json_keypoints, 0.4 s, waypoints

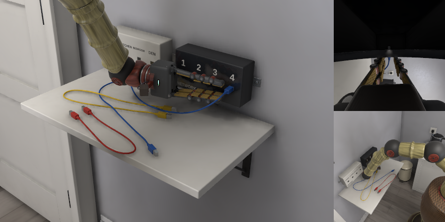R 778 -91 100, 33 -95 0, 2 1 100, 28. Camera -1 -715 582, 61 63 -48, 72 -70 0
{"arm": {"points": [738.5, 22.4, 99.9, 777.3, -91.2, 76.0, 778.2, -90.9, 124.0]}}

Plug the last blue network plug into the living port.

{"arm": {"points": [690.1, 47.7, 139.9, 730.0, -62.2, 103.6, 725.1, -69.1, 150.8]}}
